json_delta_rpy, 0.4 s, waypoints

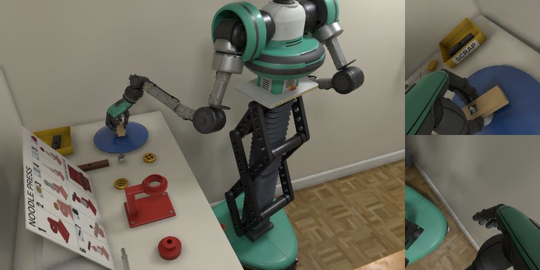R 134 -199 820, -42 -1 -91, 91 3 -42, 96, tips 15 -12 123, 21 106 124, 4 106 125, -13 107 122, -28 104 102. L 343 521 941, 0 -1 -100, -35 -94 1, 22, tips 15 -27 124, 23 -64 125, 6 -65 125, -10 -43 55, -22 -42 51. Base. Camera -757 959 1711, 63 -51 -58, -62 -79 1

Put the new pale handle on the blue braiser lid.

{"right": {"position": {"x": 0.3, "y": 0.2, "z": 0.0}, "rotation": {"roll": 0.1, "pitch": 0.1, "yaw": -0.1}}, "left": {"position": {"x": 0.1, "y": 0.3, "z": 0.8}, "rotation": {"roll": -0.1, "pitch": 0.0, "yaw": 0.0}, "grip": 0.25, "thumb": {"thumb_x": 0.0, "thumb_y": 1.1, "thumb_z": 0.0}, "index": {"index_x": 0.1, "index_y": -1.0, "index_z": 0.0}, "middle": {"middle_x": 0.1, "middle_y": -1.0, "middle_z": 0.0}, "ring": {"ring_x": -0.2, "ring_y": -0.3, "ring_z": -0.1}, "little": {"little_x": 0.7, "little_y": 0.8, "little_z": 0.8}}, "base": {"forward": 0.0, "left": -0.1, "turn_left": 0.0}}
